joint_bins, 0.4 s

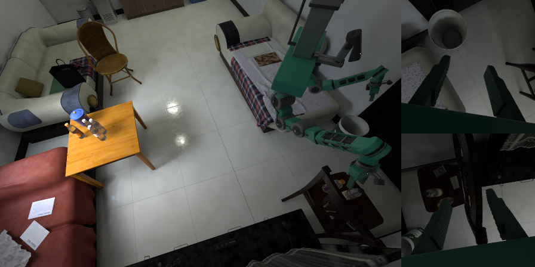R joints 41 40 75 23 116 153 115, 461 -636 1068, 30 -25 -92, -65 -76 -1, 57. L joints 4 28 15 90 125 141 125, 608 284 826, 39 3 -92, 7 -100 0, 57. Torso joints 77. Base. Camera -14 -1154 1990, -32 41 -86, 87 49 -9

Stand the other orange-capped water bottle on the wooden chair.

128 129 127 128 128 128 128 141 128 128 128 128 128 128 128 141 128 102 94 117
